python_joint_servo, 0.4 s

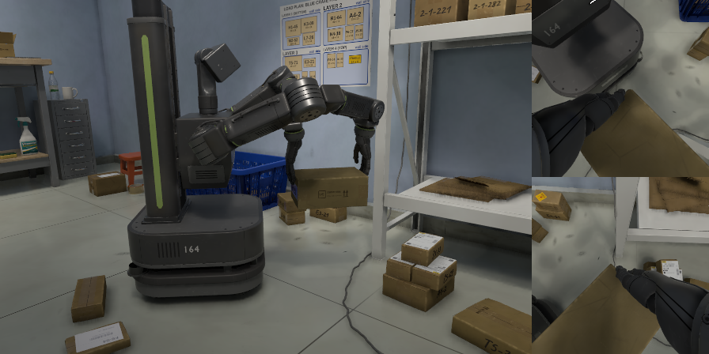R joints 118 22 -121 75 -45 78 -145, 507 -73 410, -71 9 -70, 70 20 -69, 19, tips 50 79 70, 26 107 93, 4 113 99, -17 107 95, -38 92 81. L joints 127 -6 -105 100 -61 81 96, 374 -79 410, 70 16 -70, 71 -14 69, 16, tips 51 -79 70, 27 -105 95, 5 -110 101, -17 -104 97, -38 -91 83. Torso joints 53. Base. Camera 200 -1353 673, 3 97 -22, 100 -4 -3
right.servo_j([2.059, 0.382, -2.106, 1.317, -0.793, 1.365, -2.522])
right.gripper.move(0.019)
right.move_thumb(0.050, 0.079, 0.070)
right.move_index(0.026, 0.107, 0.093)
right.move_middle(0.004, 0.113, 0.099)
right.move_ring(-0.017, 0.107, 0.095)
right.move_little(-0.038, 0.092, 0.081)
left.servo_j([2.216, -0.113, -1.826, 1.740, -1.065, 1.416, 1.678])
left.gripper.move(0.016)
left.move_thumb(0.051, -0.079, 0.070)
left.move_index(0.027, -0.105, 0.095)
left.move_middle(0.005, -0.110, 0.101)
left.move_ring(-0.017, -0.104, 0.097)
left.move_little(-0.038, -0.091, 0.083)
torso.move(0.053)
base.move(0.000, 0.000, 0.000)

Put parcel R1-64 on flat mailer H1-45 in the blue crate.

right.servo_j([2.059, 0.384, -2.106, 1.329, -0.781, 1.376, -2.511])
right.gripper.move(0.004)
right.move_index(0.026, 0.101, 0.097)
right.move_middle(0.004, 0.105, 0.104)
right.move_ring(-0.016, 0.099, 0.100)
right.move_little(-0.036, 0.084, 0.085)
left.servo_j([2.223, -0.112, -1.835, 1.742, -1.085, 1.410, 1.683])
left.gripper.move(0.001)
left.move_thumb(0.051, -0.078, 0.070)
left.move_index(0.026, -0.096, 0.100)
left.move_middle(0.005, -0.099, 0.107)
left.move_ring(-0.016, -0.093, 0.102)
left.move_little(-0.038, -0.091, 0.081)
base.move(-0.009, 0.049, 0.053)
